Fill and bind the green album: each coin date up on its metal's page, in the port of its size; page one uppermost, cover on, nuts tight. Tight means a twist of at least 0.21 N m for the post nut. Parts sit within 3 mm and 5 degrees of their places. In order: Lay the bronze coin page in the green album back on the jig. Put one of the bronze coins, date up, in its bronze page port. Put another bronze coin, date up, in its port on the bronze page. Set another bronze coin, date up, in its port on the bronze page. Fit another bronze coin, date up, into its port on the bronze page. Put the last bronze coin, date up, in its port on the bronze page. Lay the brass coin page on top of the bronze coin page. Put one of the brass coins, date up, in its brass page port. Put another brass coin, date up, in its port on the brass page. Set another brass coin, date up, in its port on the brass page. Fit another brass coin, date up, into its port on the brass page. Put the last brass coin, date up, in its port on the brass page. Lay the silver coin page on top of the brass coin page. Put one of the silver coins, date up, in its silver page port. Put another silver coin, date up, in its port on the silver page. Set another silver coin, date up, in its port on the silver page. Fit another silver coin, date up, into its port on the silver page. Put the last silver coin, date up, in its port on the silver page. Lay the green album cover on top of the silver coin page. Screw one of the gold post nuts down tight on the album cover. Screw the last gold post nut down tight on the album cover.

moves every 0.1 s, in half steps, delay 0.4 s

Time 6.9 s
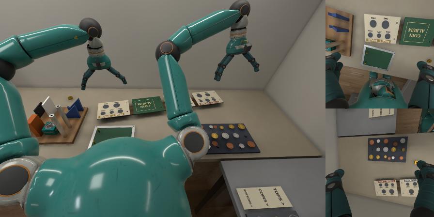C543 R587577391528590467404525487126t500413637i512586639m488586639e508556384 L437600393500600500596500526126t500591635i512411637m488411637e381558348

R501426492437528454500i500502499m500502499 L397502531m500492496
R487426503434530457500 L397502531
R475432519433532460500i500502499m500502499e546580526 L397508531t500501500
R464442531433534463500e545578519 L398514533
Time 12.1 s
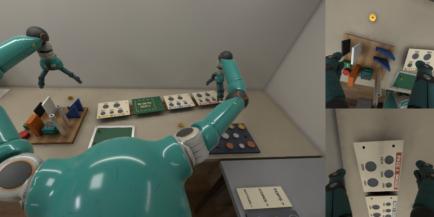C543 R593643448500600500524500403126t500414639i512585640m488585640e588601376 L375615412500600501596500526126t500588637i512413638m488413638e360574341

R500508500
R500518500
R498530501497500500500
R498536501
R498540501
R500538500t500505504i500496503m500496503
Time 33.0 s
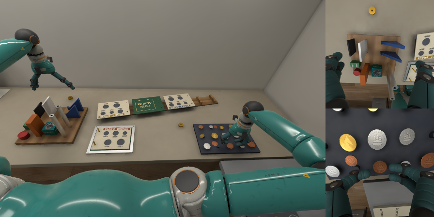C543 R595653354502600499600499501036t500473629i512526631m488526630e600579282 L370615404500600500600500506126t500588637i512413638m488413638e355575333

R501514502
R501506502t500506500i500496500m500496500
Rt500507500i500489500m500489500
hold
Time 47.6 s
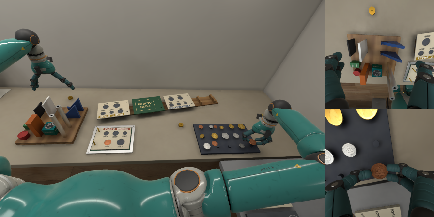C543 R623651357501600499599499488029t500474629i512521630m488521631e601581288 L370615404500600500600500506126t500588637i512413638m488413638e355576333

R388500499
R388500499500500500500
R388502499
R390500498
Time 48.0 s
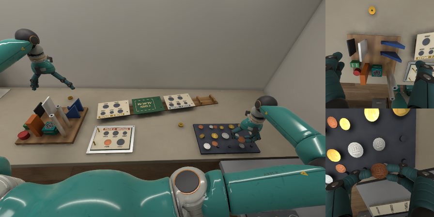C543 R604648357502600499599498488029t500475630i512521631m488521631e600580284 L370615403500600500600500506126t500588637i512413638m488413638e355576333

R390500498
R388500499
R388500499
R389500501498500501500
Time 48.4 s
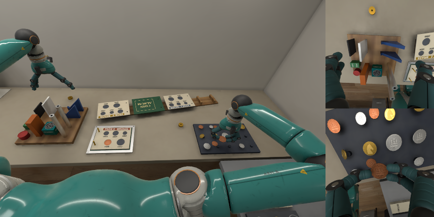C543 R580648357503600499599497488029t500475630i512521631m488521631e600580286 L370615404500600500600500506126t500588637i512413638m488413638e355575333

R389498501
R388498499
R388500499e468514594
R390502498
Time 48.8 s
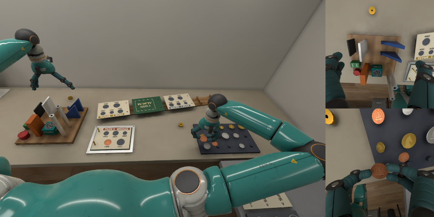C543 R556648357502600499599497488029t500475630i512521631m488521631e600582296 L370615404500600500600500506126t500588637i512413638m488413638e355575333

R388500499
R388500499
R389500501e427508596
R391500499
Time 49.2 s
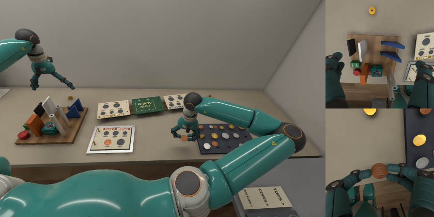C543 R532648357502600499599498488029t500475630i512521631m488521631e595586316 L370615404500600500600500506126t500588637i512413638m488413638e355575333

R390500498
R388500499
R388500499e395500565
R390500498
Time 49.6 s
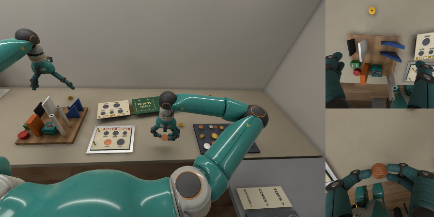C543 R508649357502600499599498488029t500475630i512521631m488521631e582588337 L370615404500600500600500506126t500588637i512413638m488413638e355575333

R390500498
R391500499
R394500500
R404504499
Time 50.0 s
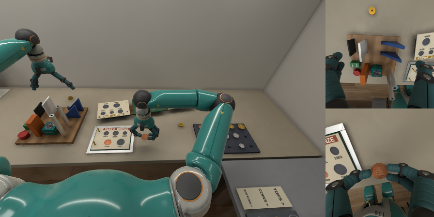C543 R484649357502600498599498488029t500475630i512521631m488521631e560589354 L370615404500600500600500506126t500588637i512413638m488413638e355575333

R441526499
R479548500e480518504
R501546502e500520503
R503530500e501514502
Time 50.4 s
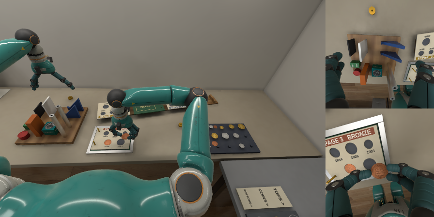C543 R461649357502600498599498488029t500475630i512521631m488521631e537590362 L370615404500600500600500506126t500588637i512413638m488413638e355575333

R502516499
L500498500500500500500
L500502500
hold
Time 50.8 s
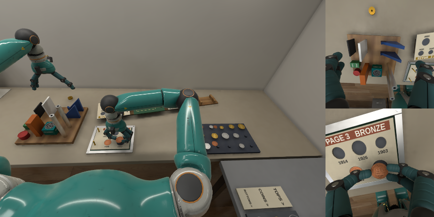C543 R456657357502600498599498488029t500475630i512521631m488521631e529593364 L370615404500600500600500506126t500588637i512413638m488413638e355575333

hold
R500506500
R500510500
R500512497
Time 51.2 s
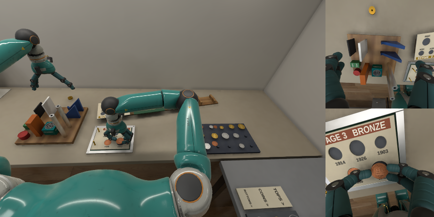C543 R456658357502600498599498488029t500475630i512521631m488521631e529594364 L370615404500600500600500506126t500588637i512413638m488413638e355575333

R500510497
hold
R500504500t500505497i500497499m500497499
Rt500502500i500499500m500499500
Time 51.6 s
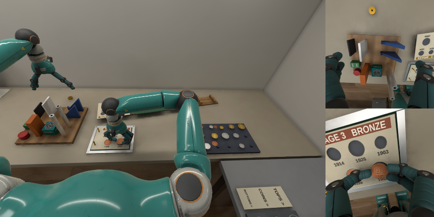C543 R456659357501600499599498488029t500475630i512521631m488521631e529595364 L370615404500600500600500506126t500588637i512413638m488413638e355575333

Rt500499500i500501500m500501500
Rt500497501i500502500m500502500
Rt500496501i500504500m500504500
Rt500496501
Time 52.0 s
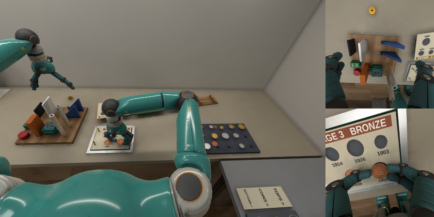C543 R456660356501600499599498488029t500475629i512522631m488521631e529596364 L370615404500600500600500506126t500588637i512413638m488413638e355575333

Rt500496501m500503500
Rt500496500
Rt500496500
hold
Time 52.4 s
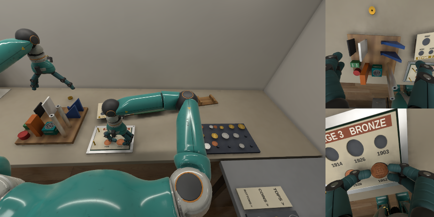C543 R456660356501600499599498488033t500473629i512524631m488524631e529596364 L370615404500600500600500506126t500588637i512413638m488413638e355575333

R500500500i500501500
R503500500t500499501
R506500500
R508500501
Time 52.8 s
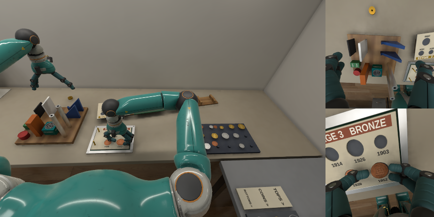C543 R456661356501600499599498488039t500470629i512525631m488525631e529596364 L370615404500600500600500506126t500588637i512413638m488413638e355575333

R507500499
R500500500t500501500
R493500501
R489500502t500502500
R489500502
